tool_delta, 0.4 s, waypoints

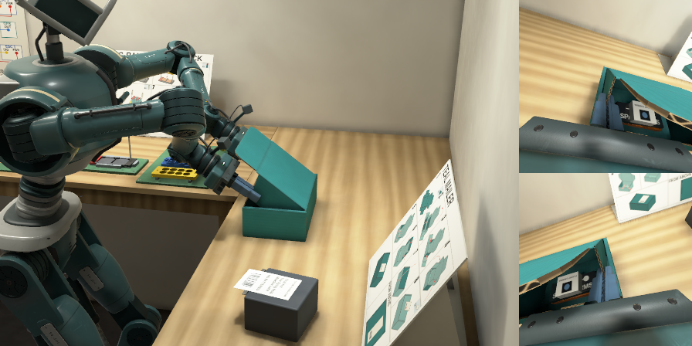R -11 671 1473, 83 54 -16, -22 5 -97, 2. L 31 668 1683, 83 53 -16, -17 -4 -99, 2. Base. Camera 779, 0 38 92, 100 0 0

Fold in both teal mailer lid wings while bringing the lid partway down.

R500500501500500500502 L500501500498499500514 B500500500
